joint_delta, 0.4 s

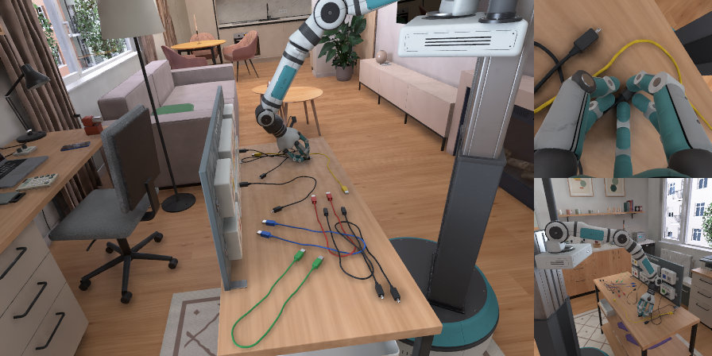R joints -19 94 55 162 -64 92, 520 85 820, -39 -44 -81, -54 82 -18, 23, tips 0 -20 147, 20 -6 147, 12 17 147, -10 15 145, -17 -7 146. Torso joints 943. Base. Camera 21 1221 1410, 45 -75 -48, -88 -47 -9

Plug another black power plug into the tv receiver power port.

R500504497501499499492t500506500i494502500m498497500r501498502l503503501
